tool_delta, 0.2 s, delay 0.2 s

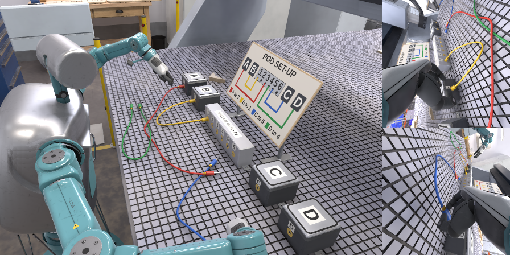R 153 631 405, 46 88 14, -28 -1 96, 4, tips 19 33 106, 18 58 108, 7 46 63. L -99 549 1180, 38 88 30, -62 0 78, 14, tips 17 -27 106, 17 -68 108, 7 -43 74. Base. Camera 677, 1 56 83, 100 -1 0

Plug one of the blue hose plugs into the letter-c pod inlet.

R488444509503499503496t500512495i503488492m500500500 Lt500500500i500500499m500500499 B500500500
